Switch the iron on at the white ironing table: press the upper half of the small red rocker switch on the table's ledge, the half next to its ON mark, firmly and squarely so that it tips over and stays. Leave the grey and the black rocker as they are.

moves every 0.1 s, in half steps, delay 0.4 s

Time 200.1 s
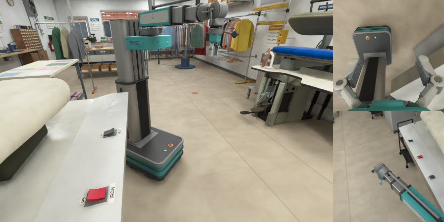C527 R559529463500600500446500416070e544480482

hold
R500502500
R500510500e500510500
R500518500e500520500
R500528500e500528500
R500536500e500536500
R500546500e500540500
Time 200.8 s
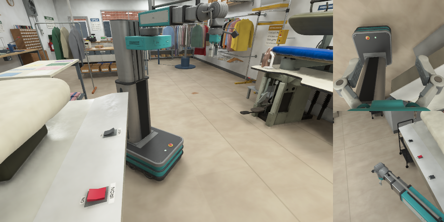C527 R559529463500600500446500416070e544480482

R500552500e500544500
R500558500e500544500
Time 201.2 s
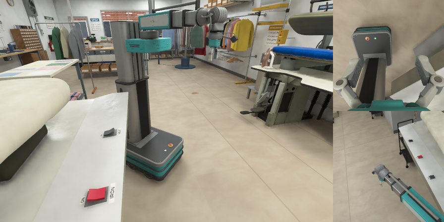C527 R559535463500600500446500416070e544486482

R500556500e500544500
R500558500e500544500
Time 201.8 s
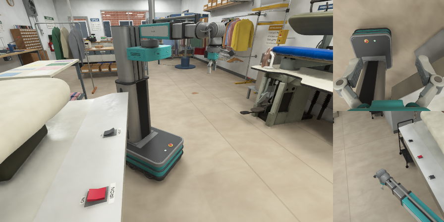C527 R559548463500600500446500416070e544501482

R500556500e500544500
R500556500e500544500
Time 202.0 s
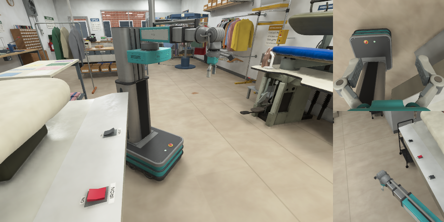C527 R559555463500600500446500416070e544506482

R500558500e500544500
R500556500e500544500
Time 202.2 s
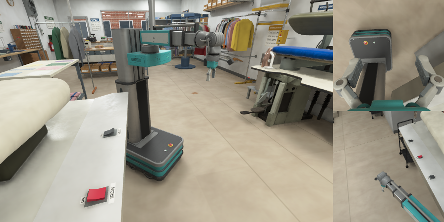C527 R559560463500600500446500416070e544511482

R500556500e500544500
R499556502e500544500
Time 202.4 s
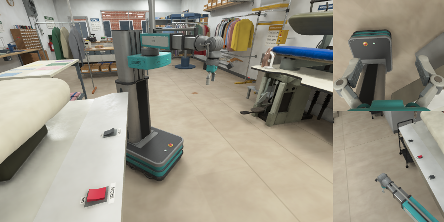C527 R559565463500600500446500416070e544516482

R499556502e500542500
R500556500e500544500
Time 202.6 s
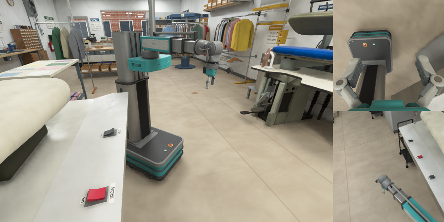C527 R559570463500600500446500416070e544521482

R501556498e501544498
R500554500e500544500
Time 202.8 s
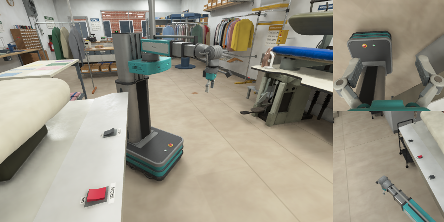C527 R559575463500600500446500416070e544526482

R500546500e500544500
R500534500e500534500
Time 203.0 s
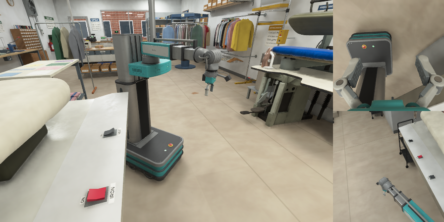C527 R559578463500600500446500416070e544531482

R500518500e500518500
hold
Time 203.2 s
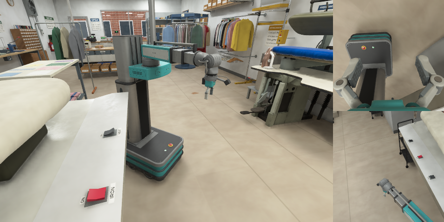C527 R559585463500600500446500416070e544536482

hold
R500500500
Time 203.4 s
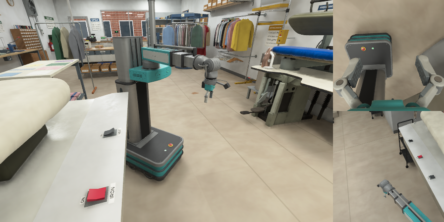C527 R559590463500600500446500416070e544541482

hold
hold
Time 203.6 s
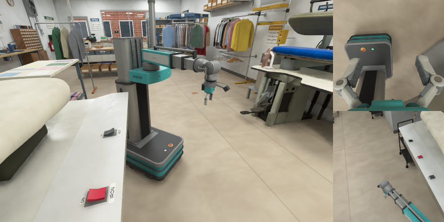C527 R559592463500600500446500416070e544543482

R484500482500496500460
R465500460500494500460
R446500439500490500460
R435500428500488500460
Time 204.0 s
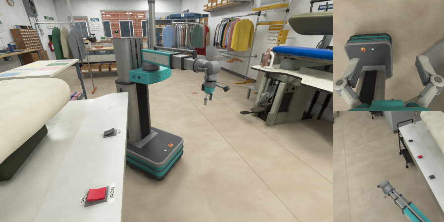C527 R559592463500600500446500416070e544543482

R429500423500486500460
R429500423500486500460
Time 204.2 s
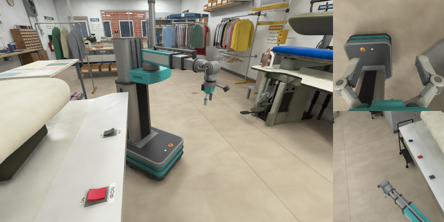C527 R559592462500600500446500416070e543543481

R431500421499486502460
R431500421499486502500
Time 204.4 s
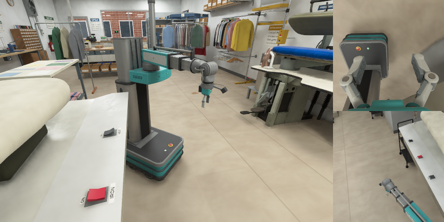C527 R552592455500600500450500413057e538543475

R431500421500486500500
R429500423500486500500
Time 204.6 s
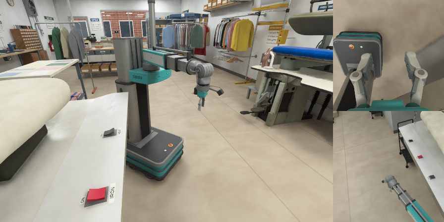C527 R545592446500600500455500411040e532543467

R431500421499486502500
R431500421499488502500
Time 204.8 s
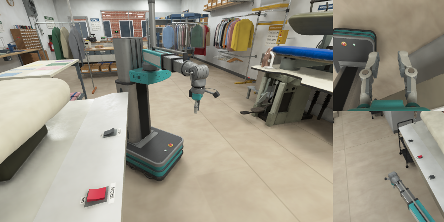C527 R539592439500600500458500409026e526543459

R431500421499488502500
R429500423500486500500
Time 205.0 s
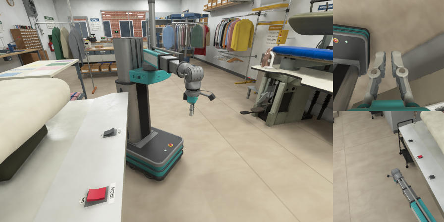C527 R530592428500600500464500407003e519543451

R429500423500486500500
R431500421499486502500
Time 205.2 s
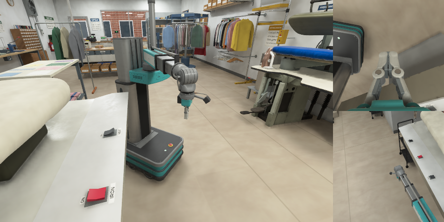C527 R522592419500600500470500405000e513543443

R431500421499486502500
R431500421500486500500
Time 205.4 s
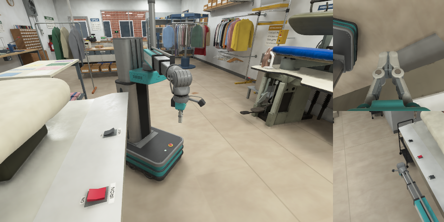C527 R516592413500600500473500404000e507543434

R429500423500486500500
R432500422499488502500
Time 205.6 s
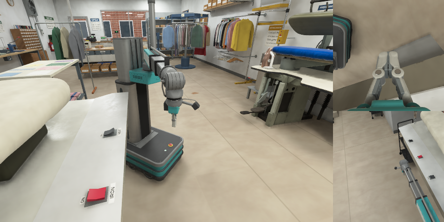C527 R507592402500600500479501402000e500543426

R431500421499488502500
R429500423500486500500
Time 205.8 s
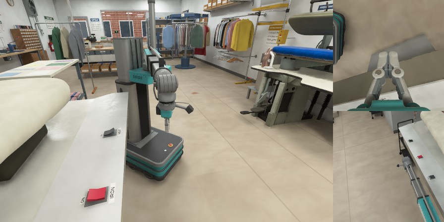C527 R501592395500600500483500401000e494543417

R429500423500486500500
R431500421500486500500
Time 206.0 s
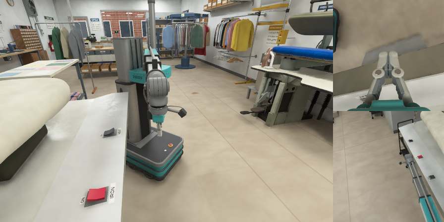C527 R491592384500600500490500400000e487543408

R431500421498486499500
R431500421497486500500
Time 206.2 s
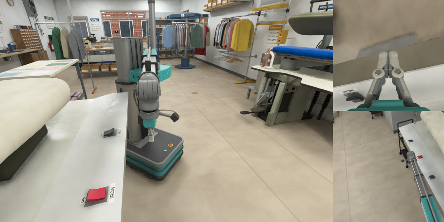C527 R484592375500600500495500400000e480543400

R429498423499488502500
R432500425500488500500
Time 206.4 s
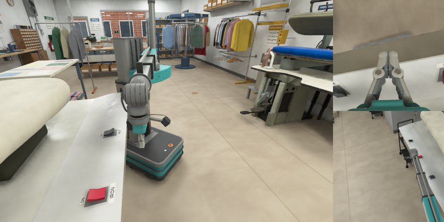C527 R476592366500600500500500400000e473543391

R446500439500490500500
R464500459499492502500
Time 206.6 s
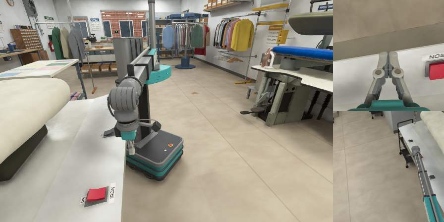C527 R469592357501600500506500400000e466543382

R483498480
hold
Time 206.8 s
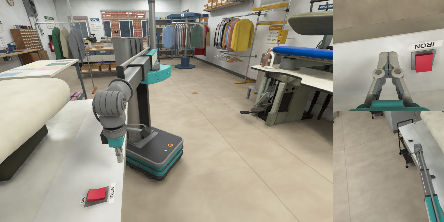C527 R461592349500600500511500401000e460543374

R502498501500500500500
hold
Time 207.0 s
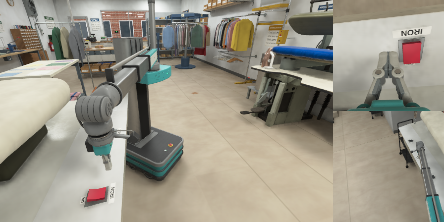C527 R455592341501600500515500401000e454543366

hold
R500500500
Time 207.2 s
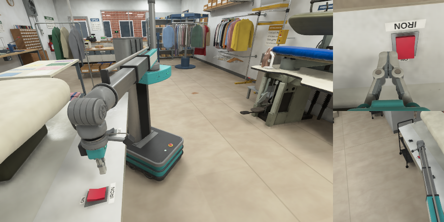C527 R452592339500600500517500401000e452543364

R494500495
R484500484500498500500
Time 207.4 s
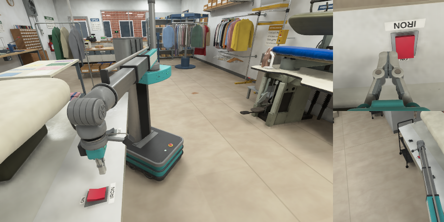C527 R453592339500600500517500401000e452543364

R475500474500496500500
R466500463500496500500
R467500462500496500500
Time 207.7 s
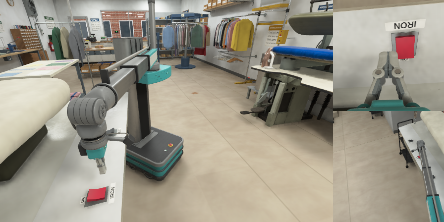C527 R453592339500600500517500401000e452543364

R473500470500496500500
R484500484
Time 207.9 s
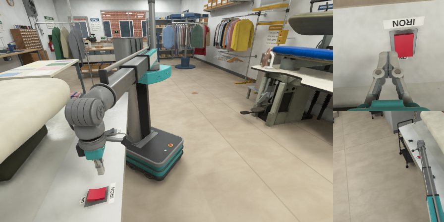C527 R451592337500600500517500402000e451543362

R494500495
hold
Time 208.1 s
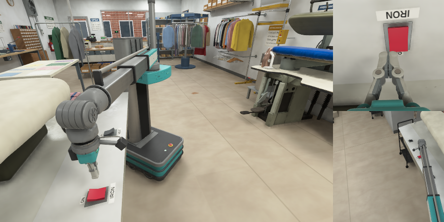C527 R447592333500600500519500402000e447543358

R500500500
hold
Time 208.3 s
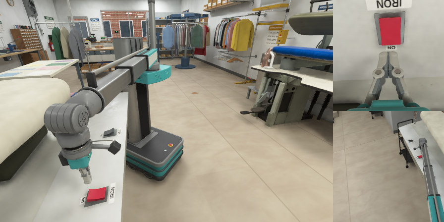C527 R445592330500600500520500402000e445543355

R500504500
R500518500e500518500
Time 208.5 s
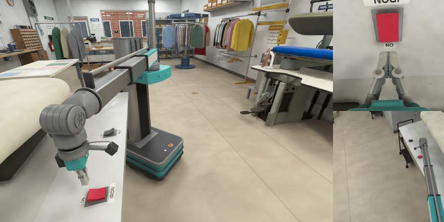C527 R444592329500600500521500402000e444543354

R500534500e500534500
R500546500e500542500
R500548500e500544500
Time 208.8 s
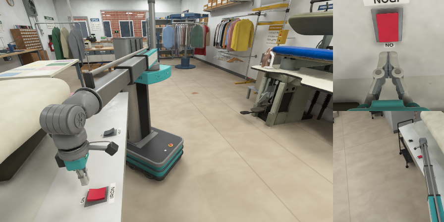C527 R444592329500600500521500402000e444543354

R500544500e500544500
R500530500e500530500
